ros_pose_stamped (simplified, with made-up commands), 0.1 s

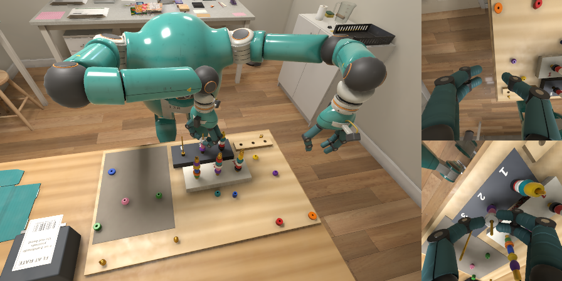R 374 22 93, 0 0 -100, 71 71 0, 16, tips 0 -19 130, 12 15 130, -12 14 131. L 534 331 171, 0 1 -100, -17 -99 -1, 34, tips 0 26 145, 12 -25 147, -12 -25 146. Base. Camera 840 -95 622, -65 20 -74, 24 97 5
right_pose: {position: {x: 0.3743, y: 0.0218, z: 0.0932}, orientation: {x: 0.382, y: 0.924, z: -0.002, w: 0.001}}
right_gripper: {position: 0.0163}
right_thumb: {thumb_x: 0.0000, thumb_y: -0.0190, thumb_z: 0.1295}
right_index: {index_x: 0.0115, index_y: 0.0151, index_z: 0.1303}
right_middle: {middle_x: -0.0115, middle_y: 0.0138, middle_z: 0.1305}
left_pose: {position: {x: 0.5340, y: 0.3314, z: 0.1714}, orientation: {x: -0.996, y: 0.086, z: 0.001, w: 0.007}}
left_gripper: {position: 0.0343}
left_thumb: {thumb_x: 0.0000, thumb_y: 0.0264, thumb_z: 0.1452}
left_index: {index_x: 0.0115, index_y: -0.0248, index_z: 0.1466}
left_middle: {middle_x: -0.0115, middle_y: -0.0252, middle_z: 0.1464}
base: {forward: 0.0000, left: 0.0000, turn_left: 0.000}

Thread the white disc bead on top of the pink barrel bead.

right_pose: {position: {x: 0.3745, y: 0.0219, z: 0.0834}, orientation: {x: 0.382, y: 0.924, z: -0.001, w: 0.001}}
right_gripper: {position: 0.0141}
right_thumb: {thumb_x: 0.0000, thumb_y: -0.0178, thumb_z: 0.1291}
right_index: {index_x: 0.0115, index_y: 0.0153, index_z: 0.1302}
right_middle: {middle_x: -0.0115, middle_y: 0.0128, middle_z: 0.1299}
left_pose: {position: {x: 0.5340, y: 0.3314, z: 0.1712}, orientation: {x: -0.996, y: 0.086, z: 0.001, w: 0.007}}
left_gripper: {position: 0.0346}
left_thumb: {thumb_x: 0.0000, thumb_y: 0.0266, thumb_z: 0.1452}
left_index: {index_x: 0.0115, index_y: -0.0249, index_z: 0.1465}
left_middle: {middle_x: -0.0115, middle_y: -0.0245, middle_z: 0.1463}
